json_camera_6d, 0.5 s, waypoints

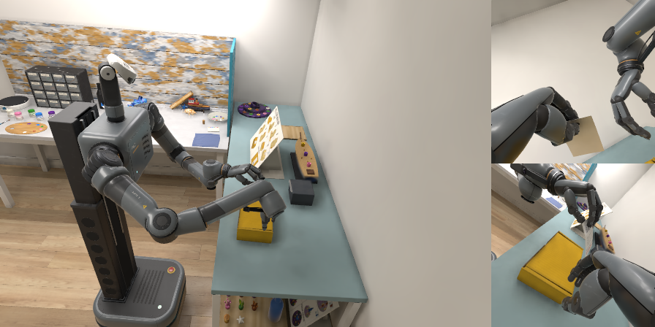R 78 237 1156, -7 82 56, 15 -55 82, 29, tips 17 24 124, 26 69 124, 6 70 125, -15 70 121. L 49 91 1239, 75 66 6, -61 64 47, 0, tips 17 -44 121, 24 -54 124, 6 -59 123, -14 -59 120. Base. Camera 1838, 7 -83 -56
{"right": {"position": [0.078, 0.237, 1.156], "rotation": [-0.986, -0.140, 0.086, 0.149, -0.549, 0.822], "gripper": 0.029, "thumb": [0.017, 0.024, 0.124], "index": [0.026, 0.069, 0.124], "middle": [0.006, 0.070, 0.125], "ring": [-0.015, 0.070, 0.121]}, "left": {"position": [0.049, 0.091, 1.239], "rotation": [-0.272, 0.387, -0.881, -0.607, 0.641, 0.469], "gripper": 0.000, "thumb": [0.017, -0.044, 0.121], "index": [0.024, -0.054, 0.124], "middle": [0.006, -0.059, 0.123], "ring": [-0.014, -0.059, 0.120]}, "base": [0.000, 0.000, 0.000]}

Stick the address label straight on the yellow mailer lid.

{"right": {"position": [0.078, 0.237, 1.156], "rotation": [-0.987, -0.139, 0.086, 0.149, -0.549, 0.822], "gripper": 0.029, "thumb": [0.017, 0.024, 0.124], "index": [0.025, 0.069, 0.124], "middle": [0.006, 0.069, 0.125], "ring": [-0.014, 0.070, 0.121]}, "left": {"position": [0.032, 0.101, 1.216], "rotation": [-0.282, 0.384, -0.879, -0.597, 0.647, 0.474], "gripper": 0.000, "thumb": [0.019, -0.054, 0.117], "index": [0.023, -0.042, 0.119], "middle": [0.006, -0.055, 0.122], "ring": [-0.014, -0.058, 0.120]}, "base": [0.000, 0.000, 0.000]}
